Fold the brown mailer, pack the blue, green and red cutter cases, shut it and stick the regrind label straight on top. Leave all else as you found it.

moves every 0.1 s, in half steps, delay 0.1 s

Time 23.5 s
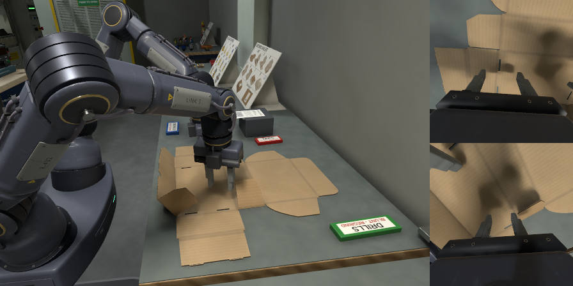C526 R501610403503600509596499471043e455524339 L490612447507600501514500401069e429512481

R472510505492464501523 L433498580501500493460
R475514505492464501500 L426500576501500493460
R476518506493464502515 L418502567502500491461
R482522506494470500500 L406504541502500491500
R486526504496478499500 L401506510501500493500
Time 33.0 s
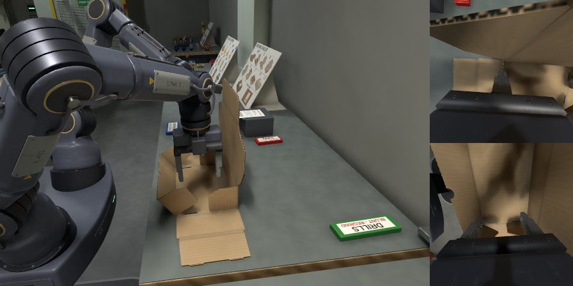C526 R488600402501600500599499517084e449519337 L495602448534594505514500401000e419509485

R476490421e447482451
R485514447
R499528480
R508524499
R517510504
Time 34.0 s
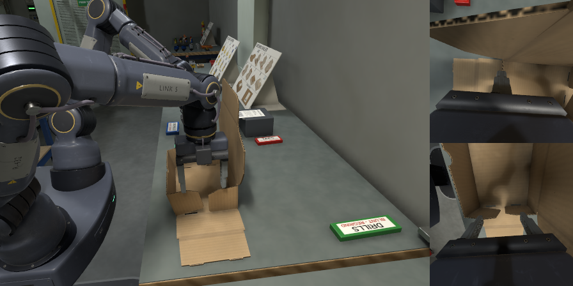C526 R492601389500600500598500518083e446519330 L495602448534594505514500401000e420508485

R502528501501500498500 L499506504500500503500
R494524500 L491486516499500510500
R493524499 L480468533499500520500
L469474557497500524500
L460498579496500526500
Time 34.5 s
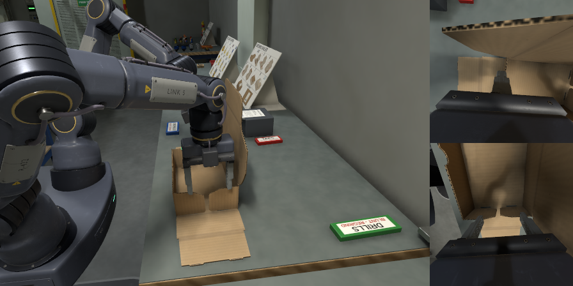C526 R495602389501600501598499518082e448520331 L493599452527596504514500401000e418508487

L458518591496500523500
L461528591497500521500
L468540586498500517500
L473550583498500514500
L476558580499500513500
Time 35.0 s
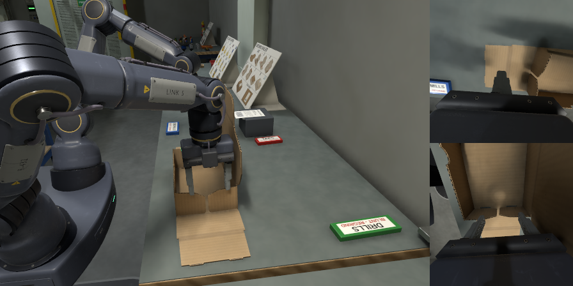C526 R495603389501600501598499518075e448520330 L483604474507600501514500401000e413509493

L480556572499500510500
L486536546e509516521
hold
hold
hold
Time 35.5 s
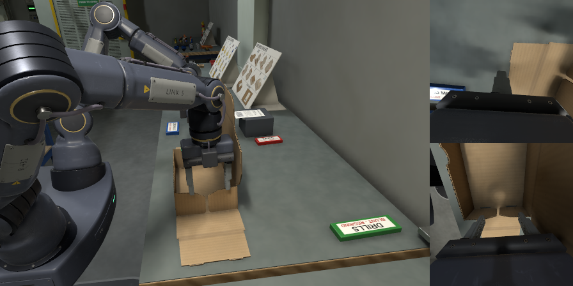C526 R495603389501600500598498518075e448520330 L479615489500600500514500401000e414513499

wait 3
L498498499
hold
hold
L498520493
L499536489
L499528483
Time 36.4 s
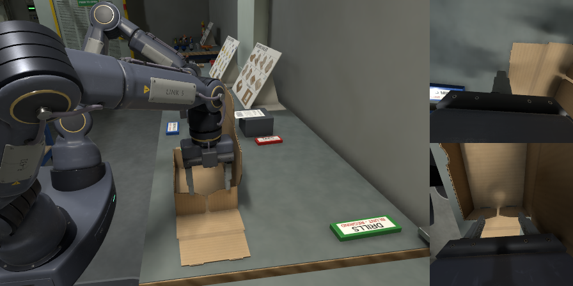C526 R495603389501600501598498518075e448520330 L479616488500600500514500401000e415513499

L500506482
L501490487
L499480489
L500468484491500498500
L503458479481500497500
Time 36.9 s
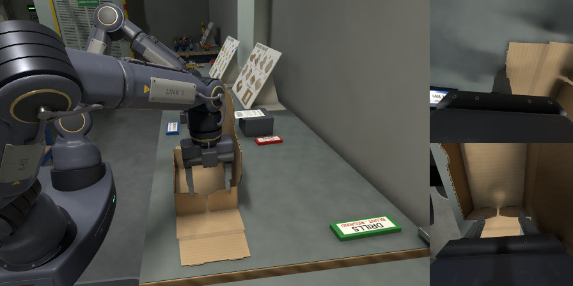C526 R495603389501600500598498518075e448520330 L479618486500600501514501401000e417513498

L504456471471500496500
L504460461463500494500
L505474451458500493500
L507486443457502494500
L507500440459502496500
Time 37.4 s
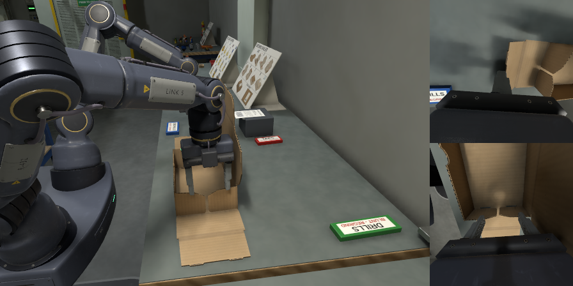C526 R495603389502600500598498518075e448520331 L480608480504597476514476404000e410512500

L506506450461500496500
L502522467474500496500
L500538482487500497510
L498544496500500500500
L497538503507500501517
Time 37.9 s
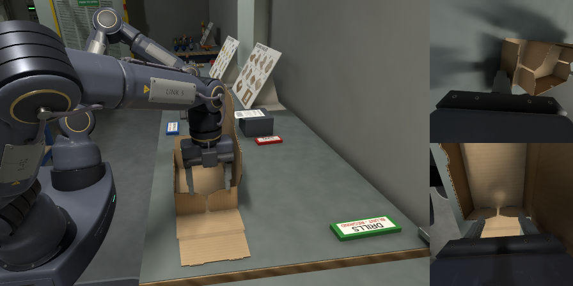C526 R495603389501600501598498518075e448520330 L482612470507587452512451414000e413517506

L497522497500500500500
L498502487487500499500
L499482486476500497500
L499462483469500497504e484516528
L501452474471500496500
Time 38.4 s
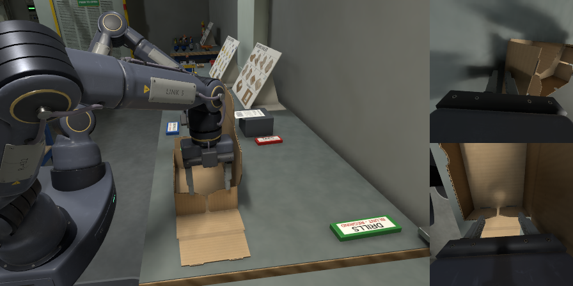C526 R495603389501600500598498518075e448520330 L482615470508584446512445417016e414520509

L503452460477502496504
L506452441486502498500
L505458433496500499504
L507466431506500500500
L506476439514500502504
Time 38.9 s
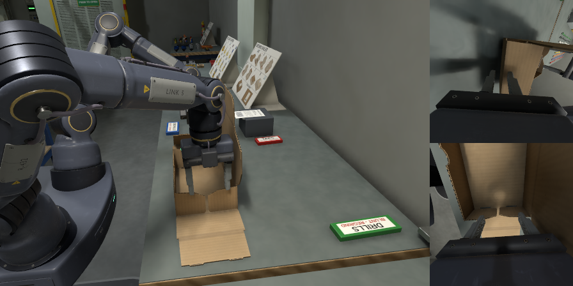C526 R495603389501600500598499518075e448520330 L483604459510573433510432427027e412519509

L503488447526502504500
L503498457533502505503
L502510464537500506500
L501518472537500506500
L501524480539500504500
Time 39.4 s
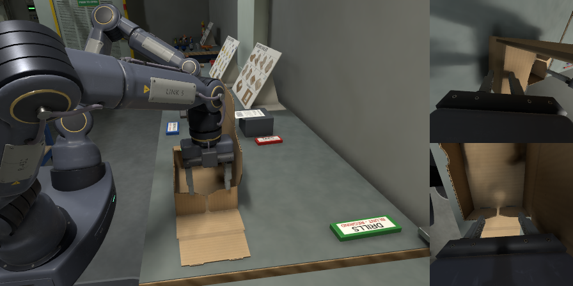C526 R495603390502600501598498517075e448520330 L485601446506587451512451414034e416514499

L499528489539500504500
L501528496540498500500
R491520498499500504503 L504526495536498495490
R493514499 L507526498536498486500
R494508498499500502505 L509528502531498479479
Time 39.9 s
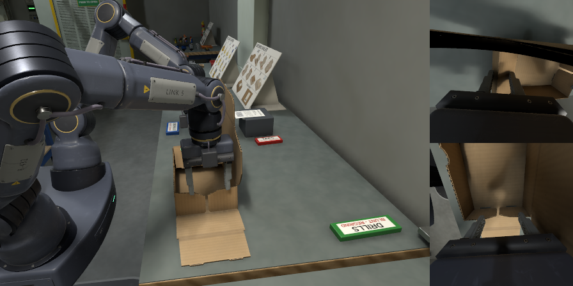C526 R495603390501600501598498517075e448520330 L485607443505598484514483402035e424512488

R496502499 L510526506525498471500
R497498500 L512514505517498465475
L513510509510500464500
L515506510506500463500
R499498502 L514502512504500461500e480486483
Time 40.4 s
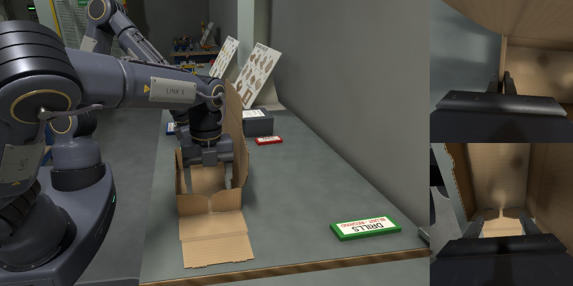C526 R495602389501600500598499517080e448520331 L488611445527596504514501401012e421508480

L512498510504498461500e485488481
L508496509503498476500e491492486
L503494505
L500494506501500496500
L499492504
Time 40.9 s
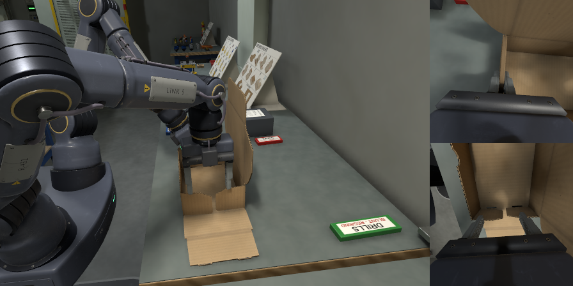C526 R495602389501600500598499517080e448520331 L491611447551585507514500401009e417505476

hold
hold
hold
L498514499498500499507
L498528499
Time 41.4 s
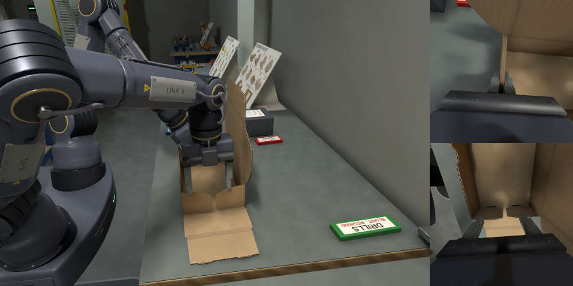C526 R495602389501600500598499518080e448520331 L491610447552585508514501401009e417505477

L497536503
L496546502
L497542500
L497534500
L497532500
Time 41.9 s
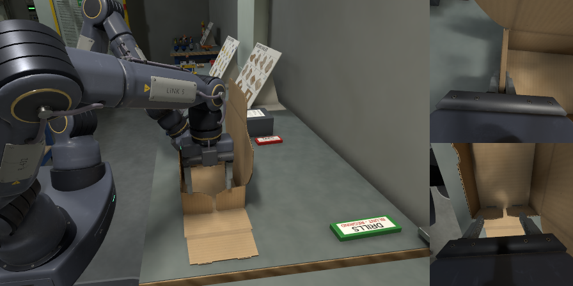C526 R495602389501600500598499518080e448520331 L491616447552585508514501401009e421506474

R497498497500502500497 L500526503501500496507
R494484489502514501500
R491470477502528501500 L500526503501500496500
R496474465500536500500
R503490457499538502497
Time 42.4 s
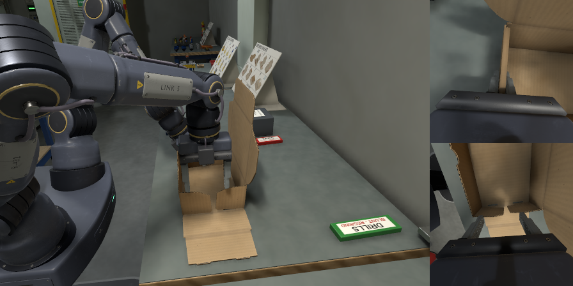C526 R494600388500600501599500511080e445518330 L491617447551586507514500401010e422506474

R508502457499538502500
R509504460500536500497
R507504461500536500500
R506506460500536500497
R506508463500536500500
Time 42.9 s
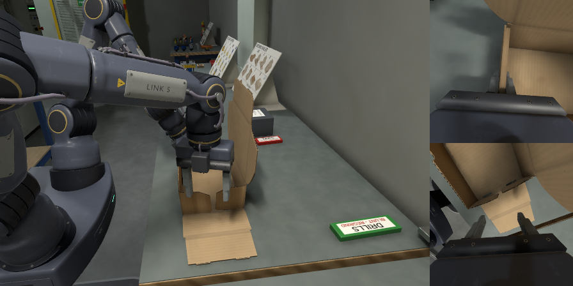C526 R494598376500600500596500474072e439515327 L491617447551586507514500401010e422507474

R506508463500536500497
R506508463500536500500
R507508464500536500497
R506510466500536500500
R506510466499536502497
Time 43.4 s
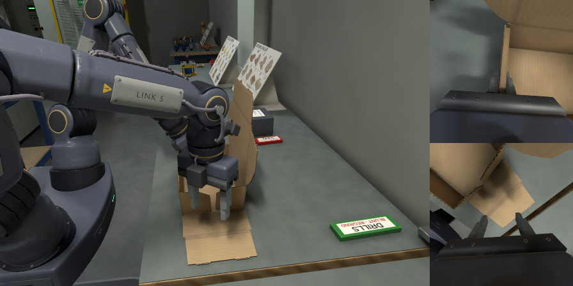C526 R496601366501600500583500444063e435514325 L491617447551586507514500401010e422507474

R506512468499536502500
R506516468500536500497e498504490
R506518468500536500500
R505520470500536500497
R505520473500536500500
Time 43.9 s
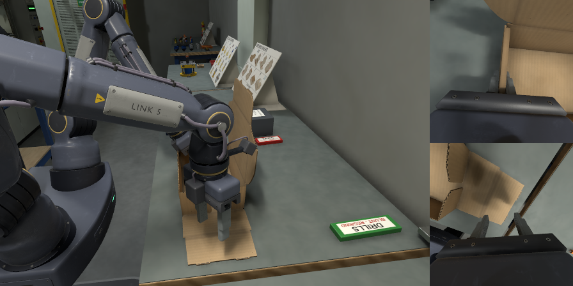C526 R497604357500600500560500420057e434514324 L491617447551586507514500401010e422506474

R505522476500536500497
R504526477500536500500
R504528477500536500497
R504528477500536500500
R504528480500534500497
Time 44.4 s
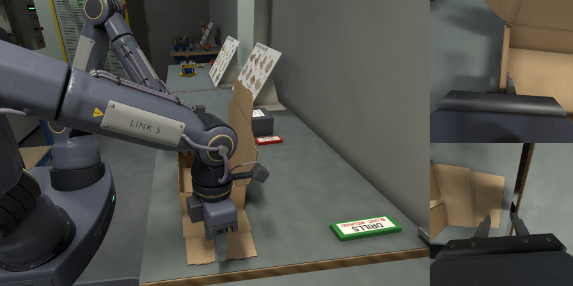C526 R498611351500600500530500405048e435515323 L491617447551586507514500401010e422506474

R502518489500522500500
R501506496500508500497
hold
R502500501500500500497
R502500501
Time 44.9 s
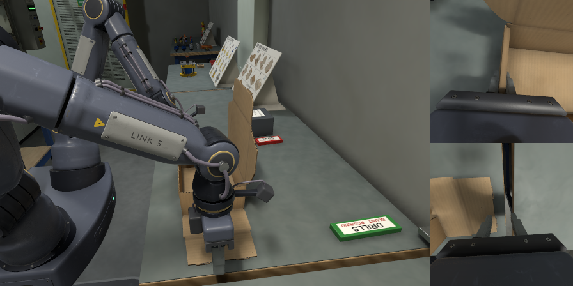C526 R498614348500600500514500401042e436516323 L491617447551586507514500401010e422506474

R502500501500500500497
hold
R502500501500498500497
hold
R500500500500500500497
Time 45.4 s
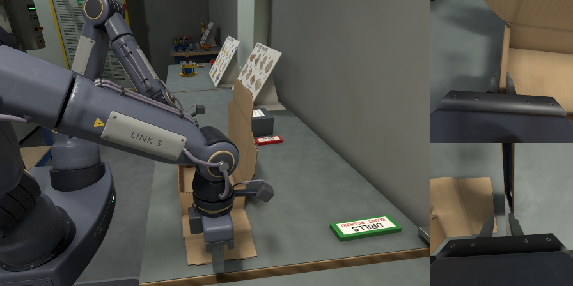C526 R498614348500600500514500401033e436516323 L491617447551586507514500401010e422507474

hold
R502500501499500502497
hold
R502502501500500500497
hold
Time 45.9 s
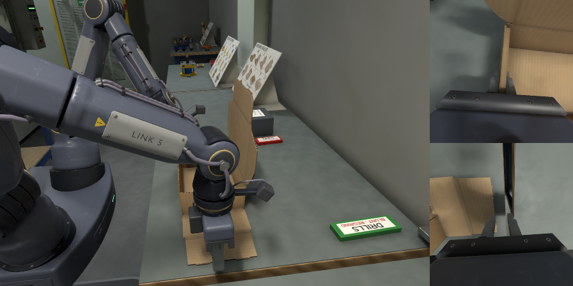C526 R498614348500600500514500401027e436516323 L491617447551586507514500401010e422507474

R500500500500500500497
hold
R502500501500500500497
hold
R502500501500500500497
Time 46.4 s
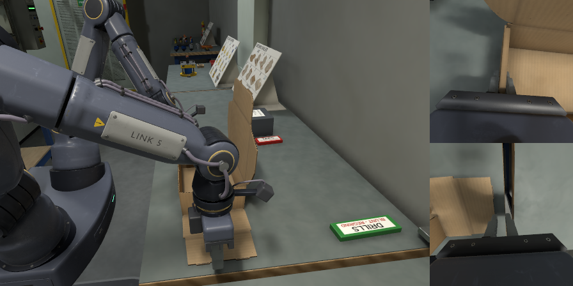C526 R498614348500600500514500401018e436516323 L491617447551586507514499401010e422507474

hold
R500500500500500500497
hold
R502500501500500500497
hold
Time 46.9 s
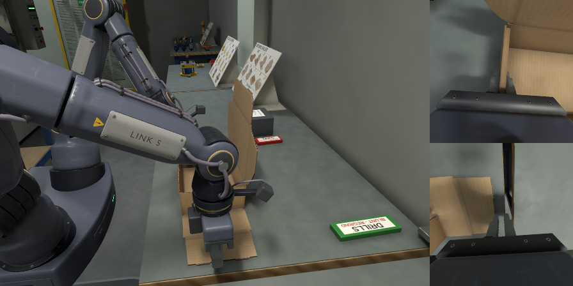C526 R498614348500600500514500401012e436516323 L491617447551586507514500401010e422507474

R502502501500500500497
hold
R503502500
R513518503500502500500
R525536508
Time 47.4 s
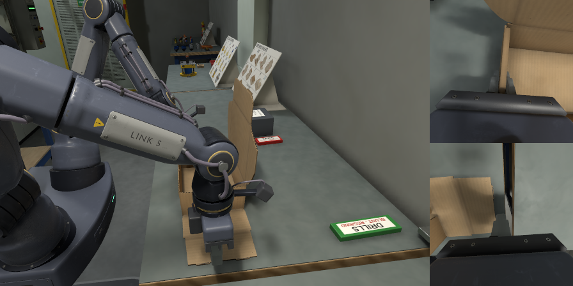C526 R498615348501600500514500401000e436516323 L491617447551586507514499401010e422507474

R519532514499502502500
R508512518
R500492516
R499482510501500498500
R498470514508500499500
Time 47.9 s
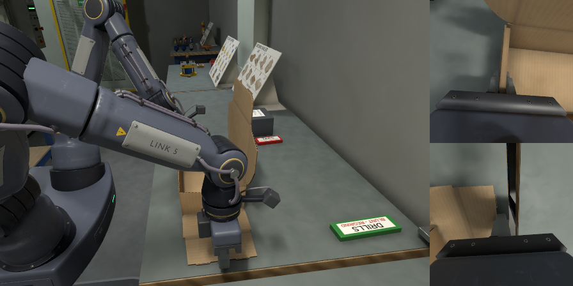C526 R502619350500600499513499401000e442519324 L491617447551586507514500401010e422506474

R499460520517500502500
R496458529529500504500
R494462537537498503500
R495474549541498504500
R493488557542498507500e501520469
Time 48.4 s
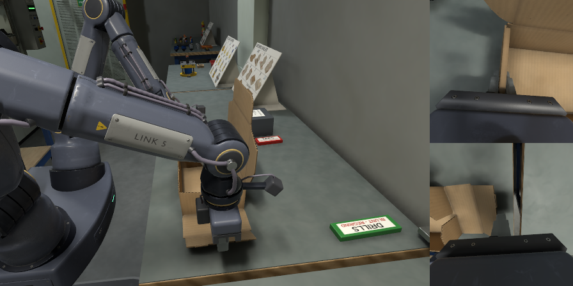C526 R501611353499599513512513402000e436517321 L491617447551586507514499401010e422506474

R492500562543498506500
R495506551541500504500
R497522534529500504500
R500538518514500502510
R500546506500500500500
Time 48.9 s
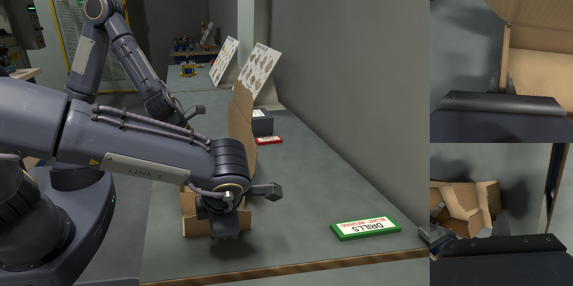C526 R500610365494588548512548413000e438523314 L491617447551586507514499401010e422507474

R500540497492500501517
R500524503499500502500
R499506510511500502500
R499482513524500503500
R497462519531500503505
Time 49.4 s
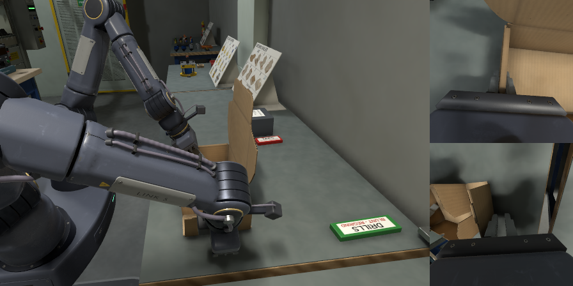C526 R500617365494587549511550414016e441526312 L491617447551586507514500401010e422506474

R496452529530500502500
R496452541524498503504
R494454559516498503500
R493458569507500501504
R493468569496500499500
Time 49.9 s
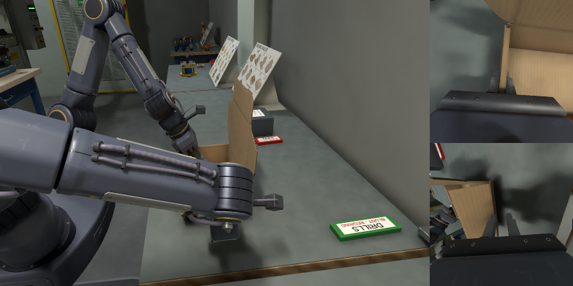C526 R499607371491574567510567427023e439528309 L491617447551586507514499401010e422507474

R493476563486500498504
R494486553476500497500
R494496543469500497503
R497510534464500495500
R497518531461500496500
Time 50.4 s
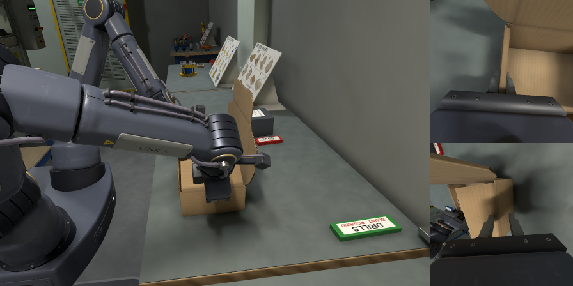C526 R497601387493583555511556418033e440520319 L491617447551586506514499401010e422506474

R497526524461500496500
R500530516461500496500
R502530507463500491500
R503530505464502487490e513492546
R506532502469504481500e507492541
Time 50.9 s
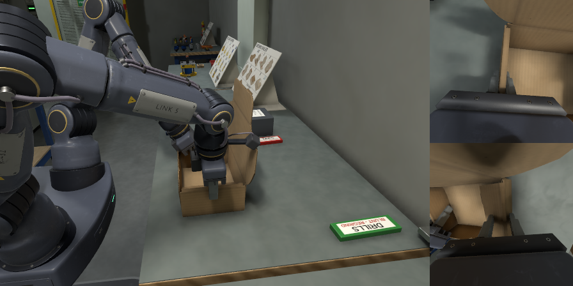C526 R496605392497596528512528405034e443516333 L491617447551586507514500401010e423507474

R510534501473502474479
R515528498481502467500
R517518493489502464466
R520508499500500460500
R523506498504500461500
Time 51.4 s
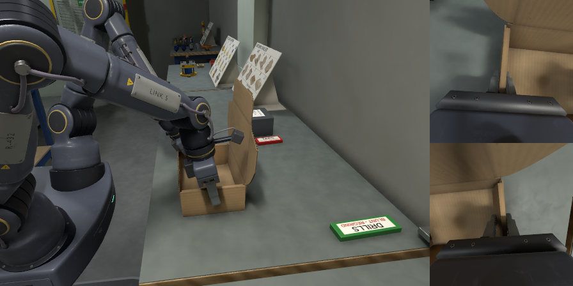C526 R498611391523597503513500401021e441511342 L491617447551586507514500401010e423507474

R524504497504500461500
R524504497504500461500
R519502503504500474500
R514498502502502489500
R513496501
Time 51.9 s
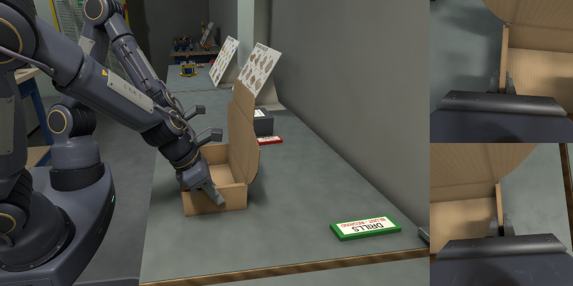C526 R501611390550586507514500401009e433507345 L491617447551586508515500401010e423507474

R511494499
hold
hold
hold
R510498498
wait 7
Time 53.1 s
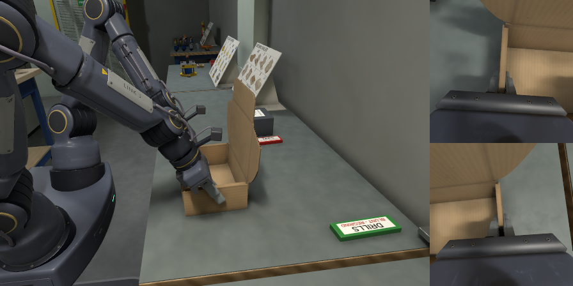C526 R502610391551586507514500401009e433507345 L491617447551586508514501401010e423507474

R510512498501504496507
R510528498
R508538497
R508550497
R505554497499504504500
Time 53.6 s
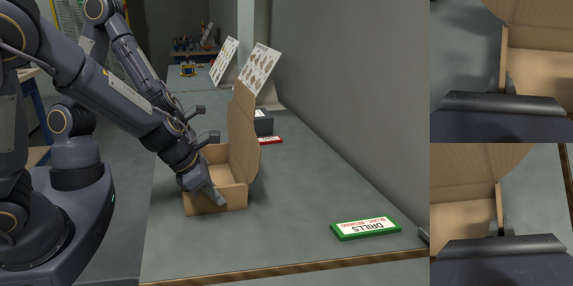C526 R502613391554584508514500401010e434507346 L491617447551586508514500401010e423507474

R505544497499502504507
R504530498
R508526497
R508526497500502494500
hold
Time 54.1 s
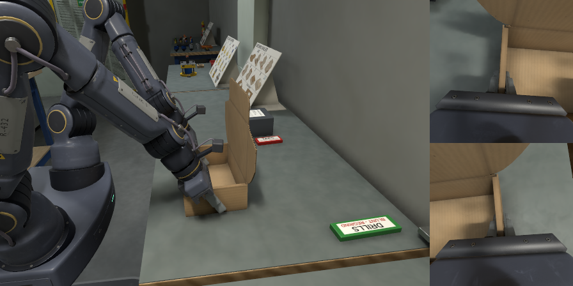C526 R502617391551586508513501401010e438508348 L491617447551586508514500401010e423507474

hold
hold
hold
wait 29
R505526497497500497516 L497526500500502497516
hold
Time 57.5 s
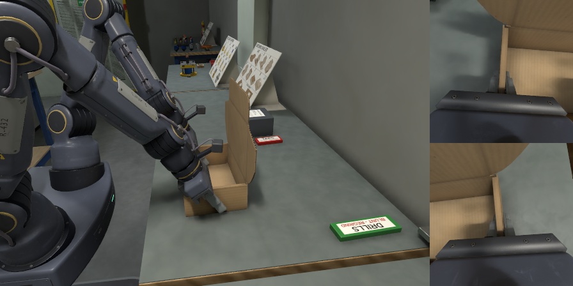C526 R502617391552585508513501401010e438508348 L491617447551586508515500401010e423507474

hold
hold
hold
hold
R504518495 L495500506504498498500
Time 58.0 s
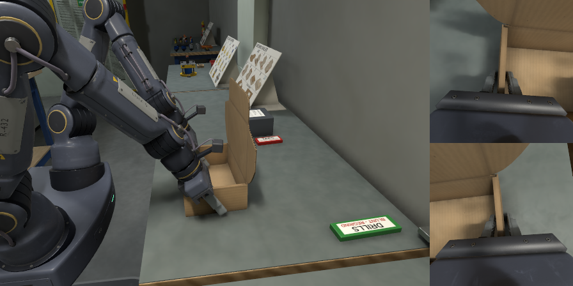C526 R502617391551585508513501401026e438508348 L491617446551586506514498401026e423507474

R500502494497500497500 L490458505504498501500
R495484496496500499500 L486416504504500501500
R494468495 L485388502502500501500
R494456495500500494500 L476408516503508505504
R490456496501500498500 L471444536505522510500
